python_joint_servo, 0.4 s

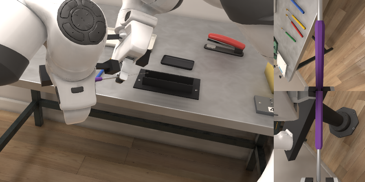R joints -6 55 50 73 -11 108 -74, 550 -53 129, -75 -6 -66, 57 46 -68, 16. L joints -26 20 78 132 -69 69 43, 462 49 137, 51 40 -76, -59 -48 -65, 8. Camera -57 -245 516, 81 20 -56, 29 -95 8
right.servo_j([-0.112, 0.964, 0.872, 1.278, -0.199, 1.890, -1.300])
right.gripper.move(0.016)
left.servo_j([-0.454, 0.352, 1.360, 2.312, -1.201, 1.197, 0.746])
left.gripper.move(0.008)

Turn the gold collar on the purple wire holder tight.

right.servo_j([-0.312, 0.792, 0.976, 1.622, -0.210, 1.498, -1.426])
left.servo_j([-0.701, 0.456, 1.511, 2.313, -1.037, 1.061, 0.567])
left.gripper.move(0.000)
